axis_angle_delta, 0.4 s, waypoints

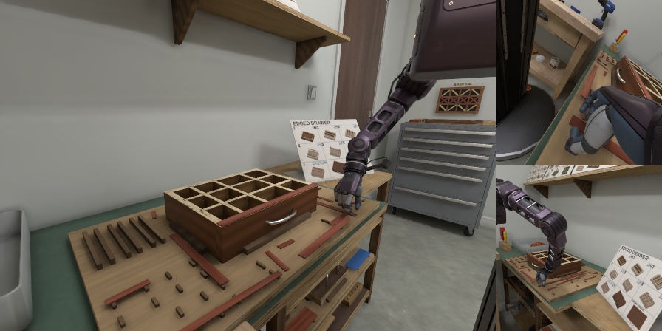R 213 -215 26, -17 3 -99, 19 98 0, 17, tips 14 18 90, 14 60 91, 5 37 62, -8 34 55, -18 33 50. Base. Camera 106 458 322, 57 -78 -25, -81 -59 0

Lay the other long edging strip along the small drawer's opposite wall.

position: 0.0 0.1 -1.0; rotation: 0.76 0.66 -0.02 0.4; thumb: 0.0 0.0 0.0; index: 0.0 0.0 0.0; middle: 0.0 0.0 0.0; ring: 0.0 0.0 0.0; little: 0.0 0.0 0.0
base: 0.0 0.0 0.0
